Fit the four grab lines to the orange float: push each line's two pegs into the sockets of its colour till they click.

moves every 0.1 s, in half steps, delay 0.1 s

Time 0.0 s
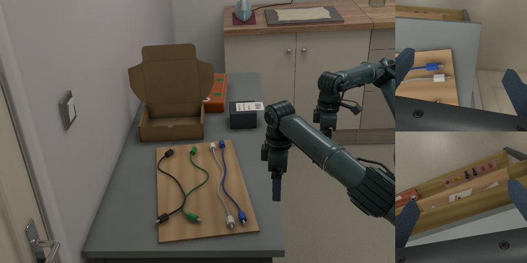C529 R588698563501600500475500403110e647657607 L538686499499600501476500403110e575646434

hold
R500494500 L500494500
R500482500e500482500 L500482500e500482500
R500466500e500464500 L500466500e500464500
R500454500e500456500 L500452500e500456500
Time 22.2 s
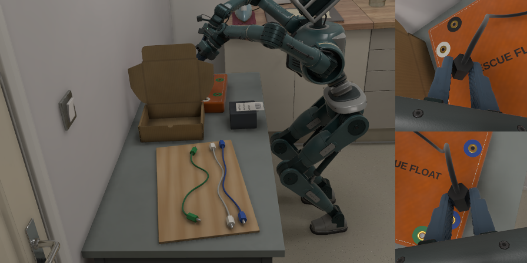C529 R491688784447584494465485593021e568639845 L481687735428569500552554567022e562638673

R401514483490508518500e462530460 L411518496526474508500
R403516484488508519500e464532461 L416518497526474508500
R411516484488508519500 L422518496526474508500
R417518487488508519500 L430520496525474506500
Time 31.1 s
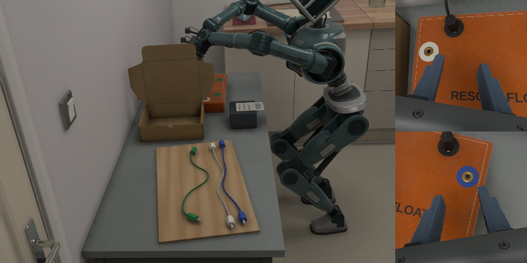C529 R473702784439579494470485594042e559648841 L466697737434575495526529592042e552648684

R575470515514488480500e527474521 L567470492479522485500
R579472515515488479500e528474518 L571474489480522482500
R584474512515488479500e529474517 L575476485480522482500
R590476508515488479500 L579478480479522485500
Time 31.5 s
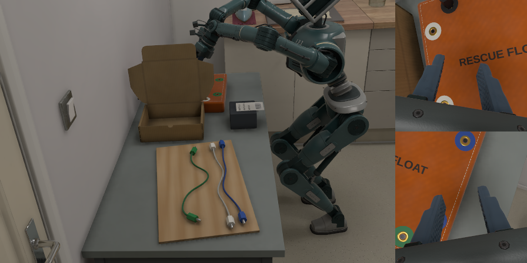C529 R490694789454589498458480588042e565642846 L482690736443582493547539579042e557642679

R593478506514488480500 L584484472479522485500
R598480503515488482500 L588490467480522482500
R600482499515488482500 L590494464480522482500e536480459
R600484495514488480500 L588498460481522484500e539482460
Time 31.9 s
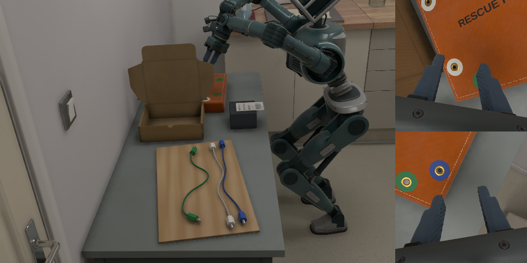C529 R511689790466594504446477581042e571637850 L500686730452587489565544563042e564637671

R587490496511492484500 L576502463484518489500
R567494494509494488500 L559504471488512491500
R536498497 L532502483
R511500498 L509502495498502497500
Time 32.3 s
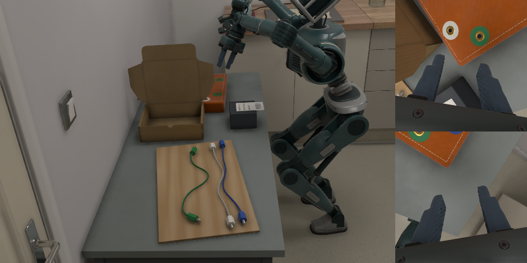C529 R529686789477597510438477575042e576634851 L517686723458589484576544548042e571635663

L500502500499500498500
hold
hold
R500500500 B500503501
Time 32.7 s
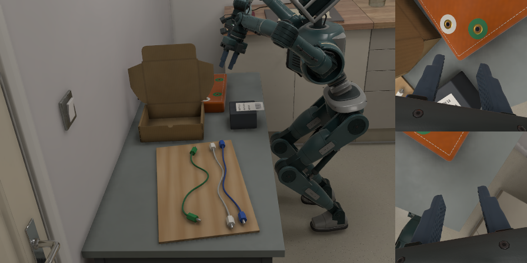C529 R531686789478597511438477575042e576634851 L518686722459590484577544547042e572635662

B501507504
B502512507
L499500498 B502517510
B502522512
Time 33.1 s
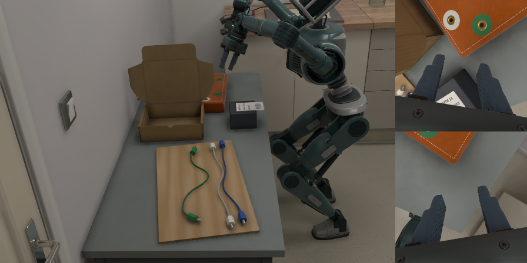C529 R530686785478597510437478574042e574634847 L518686718459590483576544548042e572635659

B503526515
B504529517
B504532518
B503534519
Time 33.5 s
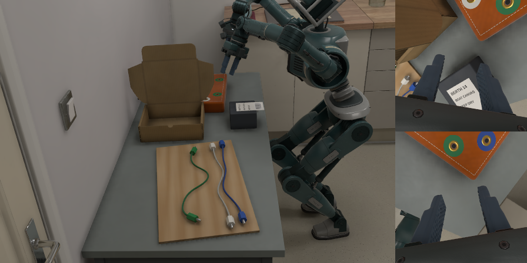C529 R528686772477597509434478572042e569634834 L518686705460590481575544550042e575635645

B503536521
B504537522
B505537521
B504536520
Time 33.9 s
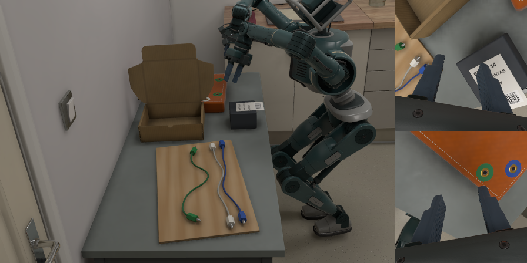C529 R525686748477597508429478567042e562634814 L520686679461590479571544555042e580635626

B504535520
B503533519
B503530518
B503527516
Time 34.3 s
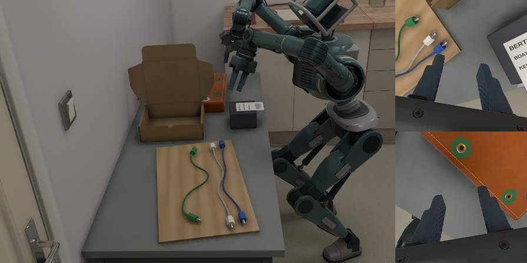C529 R524686725476597507426477563042e557634794 L523686657463590477567544560042e586635608

B503523513
B502519511
B502514509
B501510506
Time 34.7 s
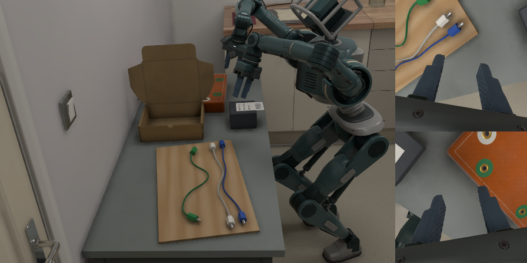C529 R524686710476597506423477560042e554634781 L526686642464590475565544562042e591635596

hold
B501503501
B503505503
B505511507
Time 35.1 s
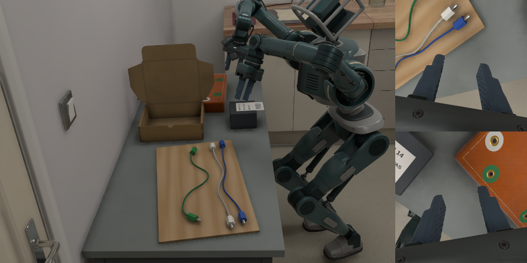C529 R524686706476597505422477559042e553634777 L527686638464590474564544563042e593635592

B508517511
B510523514
B512527517
B513530519
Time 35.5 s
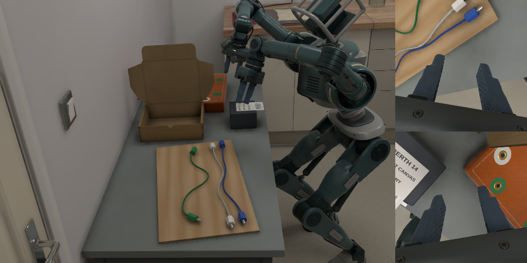C529 R522686696476597504421478556042e550634767 L527686628465590473562544565042e594635584

B514533520
B515535522
B515536523
B516536523
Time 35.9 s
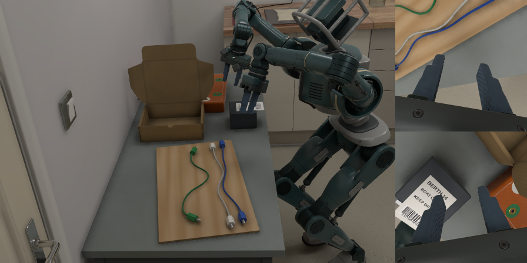C529 R519686674476597503417478551042e543634747 L529686606466590471558544569042e598635567

B516536522
B515535522
B514533521
B513530519
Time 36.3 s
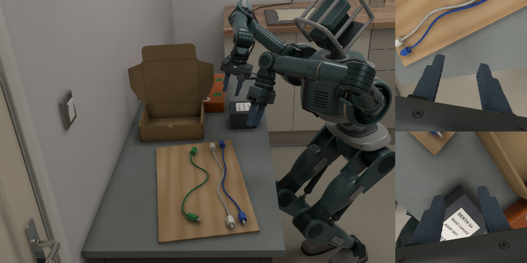C529 R518686652475597501414478546042e536634724 L531686585468590469554544572042e604635548

B511526516
B509522514
B508517511
B506512508
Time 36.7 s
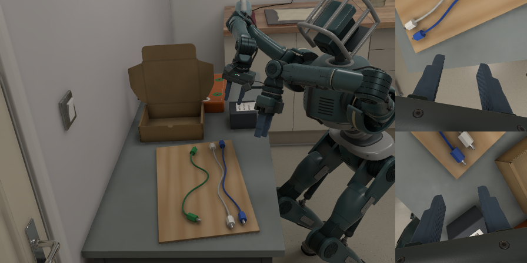C529 R518686631475597500412477541042e533634706 L536686565470590468549544575042e610635534

B503506504
hold
hold
hold
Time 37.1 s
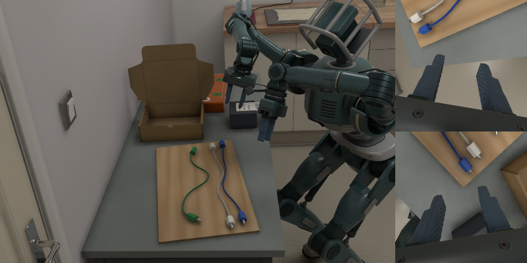C529 R518686625475597500411477540042e532634701 L537686560471590467548544576042e611635530

hold
R490508495505498497487 L484508482497506495488
R478518490510494494500 L466518460495512489500
R467530485516490492500 L450528441491516482500
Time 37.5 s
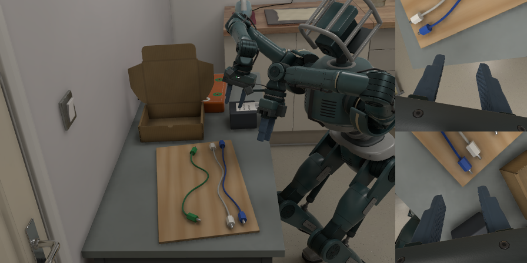C529 R518687626476597501411478539038e531634700 L536686559471590467550544575037e610635530

R463534482518488491500 L444532431489520478500
R462536484520488490500 L443534430488524477500
R463538485522488489500 L444536431488524477500
R468538487522488489500 L449536435488524477500
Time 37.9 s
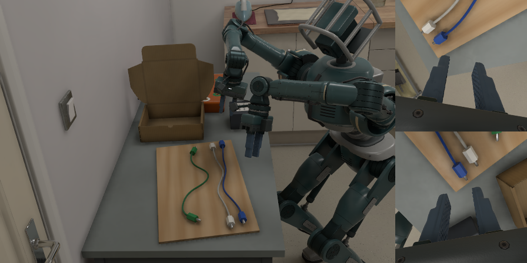C529 R510694622483598512406480529029e527638690 L524693545480591464567539563030e602641530

R469538488523486491500 L453536442488524477500
R473538491523486491500 L459536448486524478500
R476538491522488489500 L462536453486524478500
R478536495520488490500 L467536457488526477500
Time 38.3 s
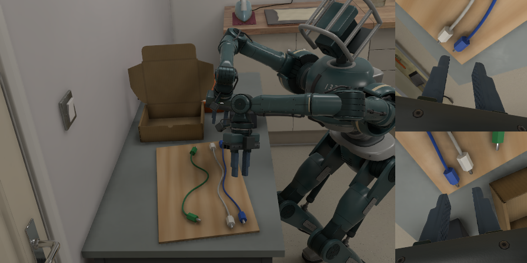C529 R504702620489596527403484516029e524643678 L514701532490590458583531547030e592648534

R481536495520486490500 L472538461487524475500
R485538498522486489500 L477536467488524477500
R487538498522488489500 L481536472488524477500
R490536499523488491500 L485536476488524477500
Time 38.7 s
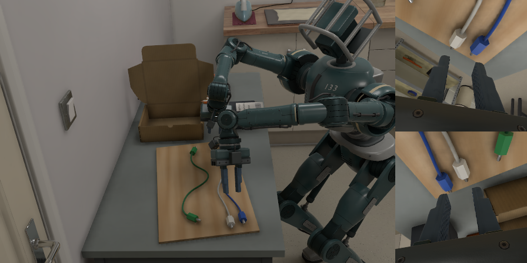C529 R500709619493592539401490506029e523650668 L508708524497588452593520530030e583655539

R492536502521488492500 L490536483486524478500
R495530503518490491500 L493530488489520481500
R498524504512492493500 L498522492493516485500
R499512503507494496500 L501512497498510492500
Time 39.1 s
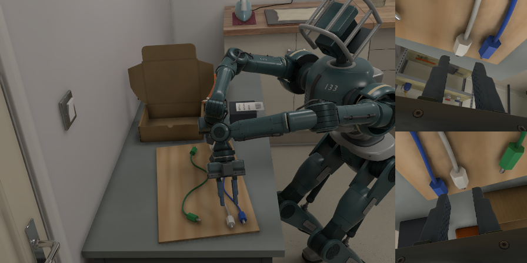C529 R498717619495585553400497496029e524657659 L505716519503583444599505512030e577661543

R500504500 L500504500
hold
L500500500
R499502503 L501502497
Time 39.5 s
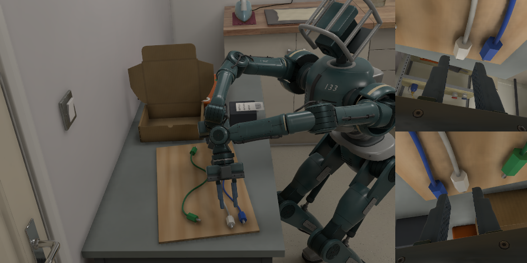C529 R498720619496582557400500492029e524659657 L505718519503582442600500506030e577661543

R498518515 L501518486
R498534527 L502534473
R499540524500502500500e490506518 L501540476
R499536514 L501536486
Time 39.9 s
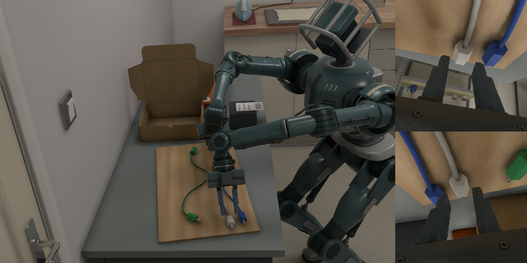C529 R497724623496582557400500492029e522660660 L505723515504582443600500506030e577664542

R500526507 L501528494
R499518503 L502518499
R500508500 L500508500
hold
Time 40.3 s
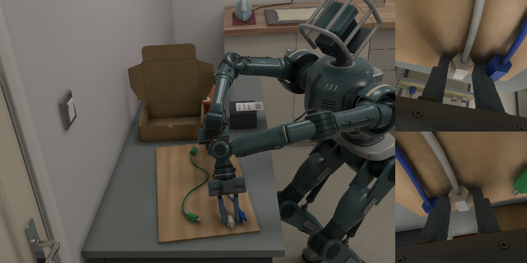C529 R497729624496582557400500493029e521661661 L505728514503582443600500506030e577667541

hold
R500500500500500500471 L500498500499500498470
hold
hold
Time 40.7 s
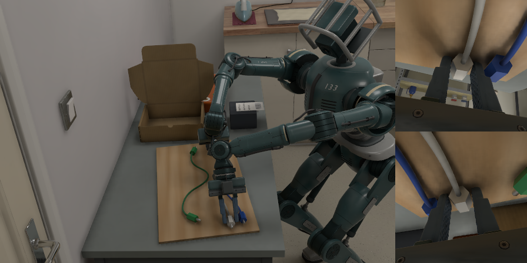C529 R497730624496582557400500493027e521661661 L505728514504582442600500506025e576667541

hold
R500496500 L500498500499500503500
R502480499496500500500 L502482503501496506500
R503464498491502501500 L506464506504490510500
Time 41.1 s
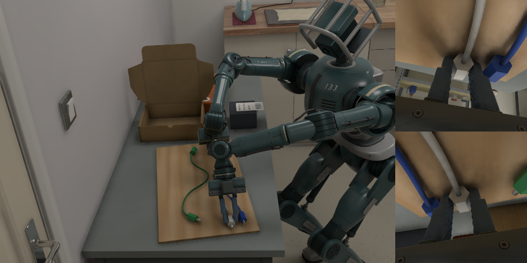C529 R497729624496582557400500493022e521661661 L505727514503581442600501506022e576667541

R508454498485504502500 L514452515506482517500
R510452496482504504500 L521452522506478522500e531454481
R512454493479504504500 L525454529507476526500e537450480
R514458492478506502500 L530458533507474526500
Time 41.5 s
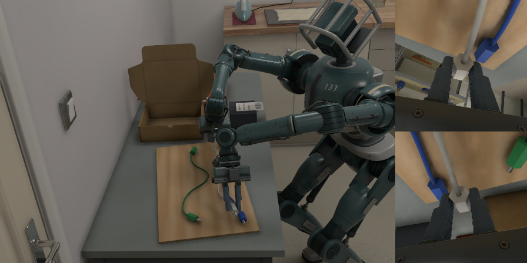C529 R499719623495588547400497496022e521655668 L508717518499584446597514520022e581659538

R515460491478506502500 L535462537508472525500
R518462491479504504500 L538462540508474525500
R520464490479504504500 L542464545507474526500
R519464489478504502500 L544464548507474526500
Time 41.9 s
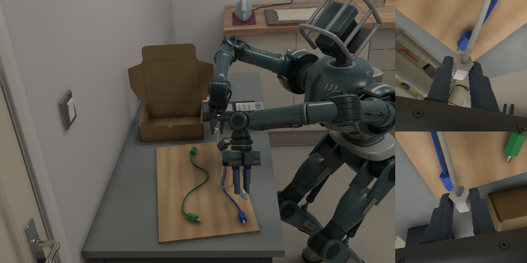C529 R502711621494595531400494500022e522649676 L516709526492586450586531539022e590650533

R520464487478506502500 L548466552508474525500
R523466488478506502500 L552466555508474525500
R526466484479504504500 L555466560508472525500
R526466484479504504500e511480529 L559466565508472525500
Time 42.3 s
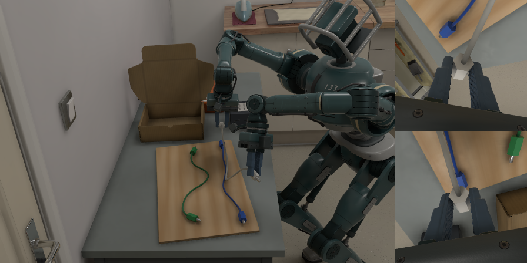C529 R507703619493599515400493505022e522646684 L527702538484587452570544557022e600644529

R527466486479504504500e511480529 L562468567507474526500e540466501
R528466485478504502500e508484528 L566468570507474526500e538464505
R530468484478506502500 L567468574508474525500e534466510
R531468481480506503500 L568470576509474523500
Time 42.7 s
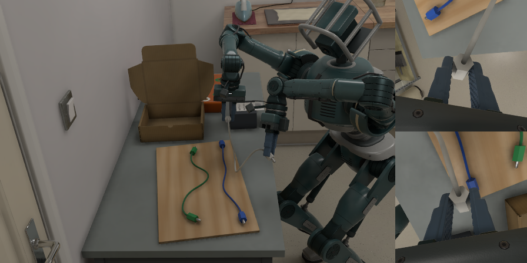C529 R513695615491600499401491510022e524642690 L541695553476585453547552571022e609637529

R531468481480504503500 L569470575507476524500
R530470484480504503500 L569470575507476524500
R530472484480504503500 L569472578508478521500e520456537
R530474484482504502500 L568474576507480519500e518452545
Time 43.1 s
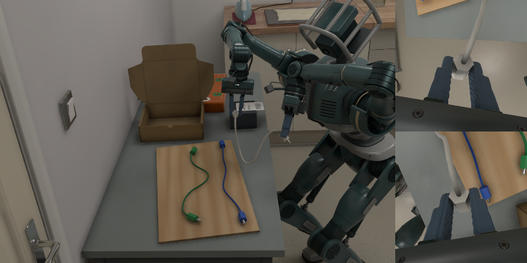C529 R520689611488598485402491515022e526639694 L556688569469583453524554581022e615630533

R527478486485502502500 L558478563506482517500
R519484489489502502500 L544484548506486513500
R509492492 L524492528503492505500
R503496498497500499500
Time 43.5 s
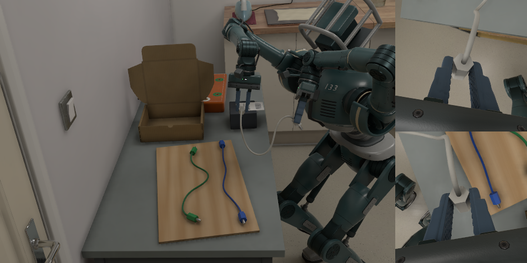C529 R525684609487596475402491518022e528638697 L568684582465581452508553584022e619621541

R500500500
L498500501500500500500
hold
L500500500 B500499499
B498495493
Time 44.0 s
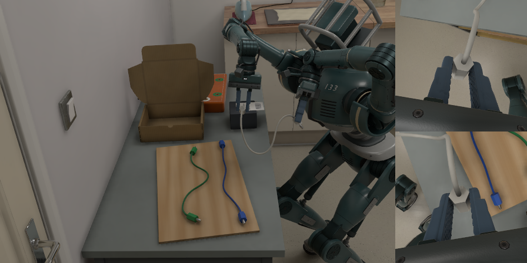C529 R525684608487596474402491517022e528638697 L568684582466581452507553584022e619620543

B494489481
B489481468
B486475457
B484471451
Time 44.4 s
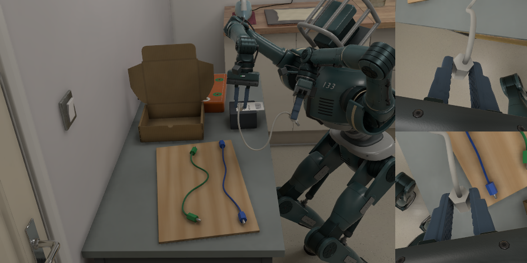C529 R523685619486596475403491523022e531638707 L565684590463581454512553584022e614620548

B483470449
B484471451
B486475457
B490481467
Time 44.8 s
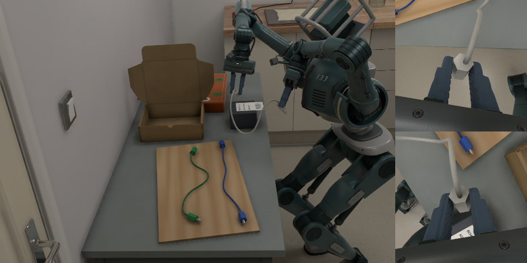C529 R523684649482596477407491537022e543638736 L560684615457581460524553581022e601620566

B494489480
B498495491
B500495492
B500489482
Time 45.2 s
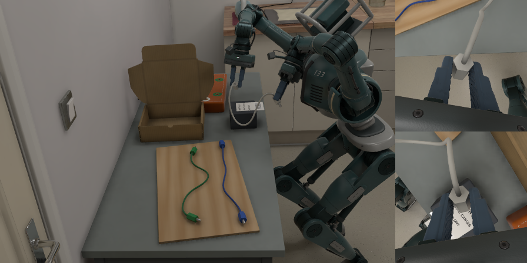C529 R524684663481596479410491543022e551638748 L558684626454581463530553579022e596620574

B499480470
B498473460
B497469455
B497468452
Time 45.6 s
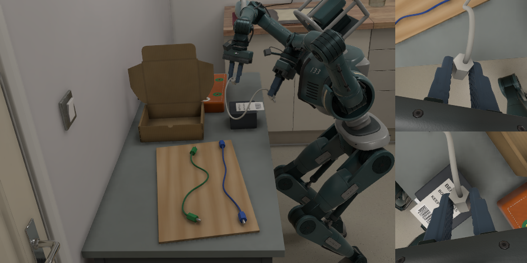C529 R523684679479596481414491551022e557638761 L554684639451581467536553577022e588620585

B497469453
B497472458
B498478466
B499484475
